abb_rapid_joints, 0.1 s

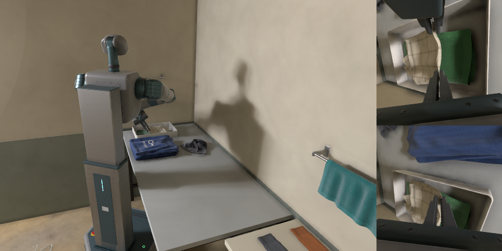R joints 73 -3 -112 87 -127 93 63, 572 44 80, 38 -33 -86, -49 72 -49, 9. L joints 66 38 -94 90 72 -41 -85, 668 120 79, 25 -43 -86, -57 66 -50, 4. Torso joints 835. Base. Camera -1255 -843 900, 90 26 -36, 28 -96 2
T_ROB_R: MoveAbsJ [72.8,-3.2,-111.5,87.0,-127.4,92.7,63.3], vmax, fine, tool0;
T_ROB_R: g_MoveTo 9.2;
T_ROB_L: MoveAbsJ [66.1,37.8,-94.4,90.2,72.3,-41.4,-85.4], vmax, fine, tool0;
T_ROB_L: g_MoveTo 3.9;
Set_torso [834.6];
Set_base [0.0,0.0,0.0];

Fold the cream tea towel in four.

T_ROB_R: MoveAbsJ [71.3,-4.7,-110.6,85.7,-126.6,91.4,62.9], vmax, fine, tool0;
T_ROB_R: g_MoveTo 5.4;
T_ROB_L: MoveAbsJ [66.1,39.6,-95.3,91.1,74.0,-43.2,-87.1], vmax, fine, tool0;
T_ROB_L: g_MoveTo 5.2;
Set_base [0.1,-0.2,0.0];
